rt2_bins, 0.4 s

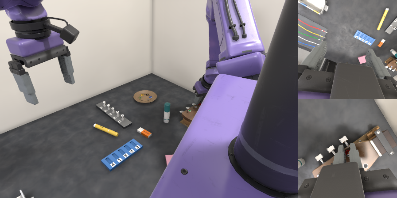R 239 -614 64, 27 -27 -93, -71 -71 0, 14. L 482 -92 333, 0 0 -100, 0 -100 0, 94. Base. Camera 90 146 560, 40 -73 -55, -88 -48 0

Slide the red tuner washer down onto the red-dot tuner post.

0 128 128 128 128 128 128 206 128 128 128 128 128 128 0 128 128 128
